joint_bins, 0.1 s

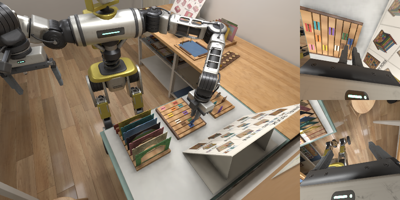R joints -6 119 29 126 -54 89 -135, 298 -286 339, 0 0 -100, 0 -100 0, 110. L joints 85 54 -98 97 86 -78 -39, 459 269 104, 0 0 -100, 99 13 0, 14. Torso joints 437. Base. Camera 795 -110 700, -62 27 -73, 38 92 2

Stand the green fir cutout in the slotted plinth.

128 128 128 128 128 128 128 255 130 138 129 137 128 125 127 32 128 128 128 128
